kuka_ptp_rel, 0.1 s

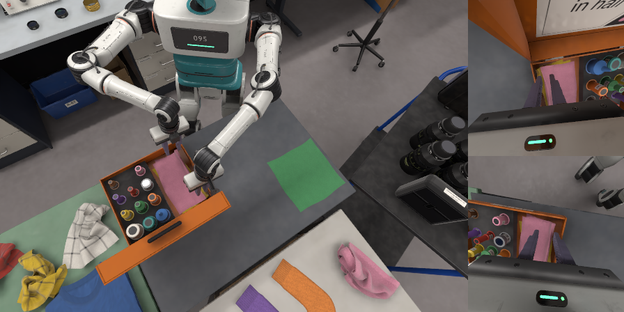R joints 97 22 -96 94 -90 91 -146, 479 -89 948, 8 -11 -99, -60 79 -14, 39. L joints 99 3 -115 43 -63 72 -108, 634 45 937, 10 -13 -99, 59 -79 16, 20. Torso joints 364. Base. Camera 863 147 1849, -39 1 -92, -8 100 5

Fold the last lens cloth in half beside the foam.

R: PTP_REL {A1 0.41, A2 0.54, A3 0.76, A4 -0.94, A5 1.25, A6 0.69, A7 -1.49}
R: GRIP(45.7)
L: PTP_REL {A1 0.84, A2 0.86, A3 0.01, A4 1.20, A5 -0.01, A6 0.77, A7 -0.10}
L: GRIP(27.3)
